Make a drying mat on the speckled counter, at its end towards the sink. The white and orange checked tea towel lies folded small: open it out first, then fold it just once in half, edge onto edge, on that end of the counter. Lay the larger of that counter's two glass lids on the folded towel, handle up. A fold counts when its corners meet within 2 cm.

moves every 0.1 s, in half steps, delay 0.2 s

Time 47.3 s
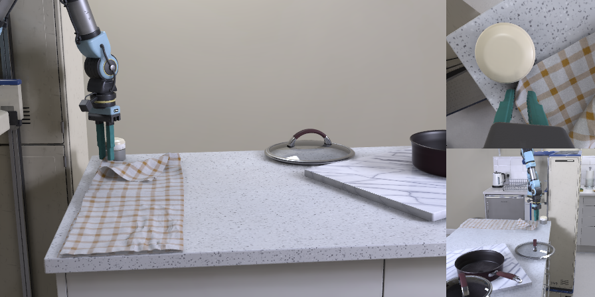C514 R418617686500600500586500449018e387472662

R487462505
R494474501502500501500
R498486499
hold
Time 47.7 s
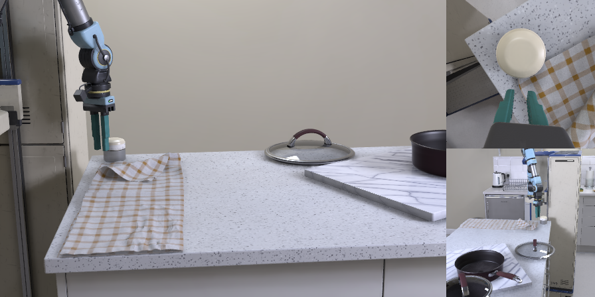C514 R415610688500600499586500450018e379468660

hold
R500500500
R501498498500500500516
R507496490500502500500e501502488
R516492480500506500500e499502480
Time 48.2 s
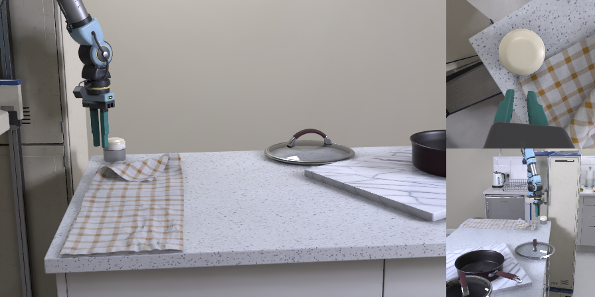C514 R415609688500600500586500450018e379467660

R535486461500510500500
R550482442500514500500
R559486429500516500500
R566492422500518500500
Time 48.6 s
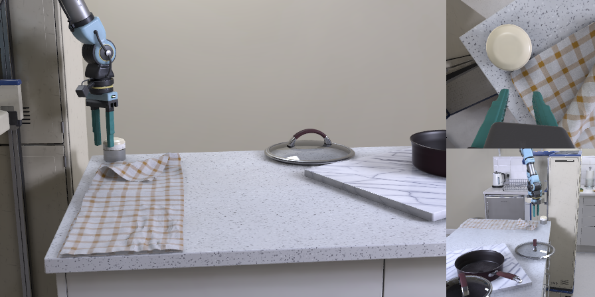C514 R422606679500600500582500443034e378468654

R570496420500518500500
R570500420498518499500
R568504420499518497500
R565510424501518498500
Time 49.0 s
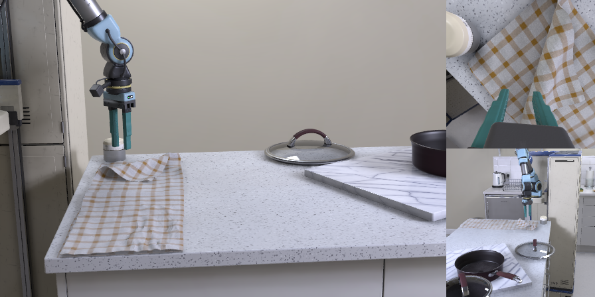C514 R435605664499600500575501434034e383472645

R559522429500518500500
R551532440498516499500
R536528459498510499500
R522518476498506499500
